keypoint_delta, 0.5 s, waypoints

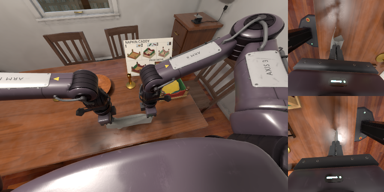R 26 520 226, 0 100 -2, 20 -2 -98, 2. L -177 505 185, 0 100 -2, -20 2 98, 2. Base. Head -12 56. Camera 666, 0 83 56, 100 0 0

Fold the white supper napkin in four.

R492522534505501483503499492 L491522535504502492506498484 B500500500
